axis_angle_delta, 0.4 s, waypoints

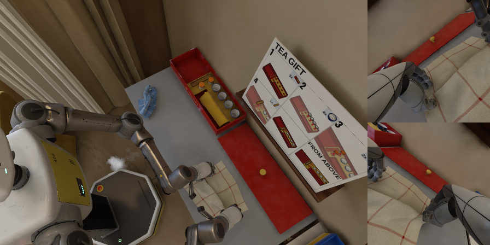R 579 -380 51, 0 0 -100, 100 1 0, 0, tips 17 43 135, 23 53 135, 6 54 135, -12 52 132. L 575 -183 16, -1 0 -100, -100 0 1, 33, tips 15 -26 134, 25 -75 135, 7 -76 135, -11 -76 131. Base. Camera 448 -347 1169, 14 37 -92, 88 -48 -6

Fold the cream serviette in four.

right position: 0.0 0.0 0.0; thumb: 0.3 2.3 -0.9; index: -0.2 -1.4 -0.6; middle: -0.1 -0.5 -0.3; ring: 0.0 0.0 0.0
left position: 0.0 0.0 -0.4; rotation: 0.31 0.95 -0.04 0.5; gripper: 2.9; thumb: 0.1 -0.4 0.0; index: 0.0 0.2 0.1; middle: -0.1 0.3 0.1; ring: 0.0 0.3 0.0
base: 0.0 0.0 0.0
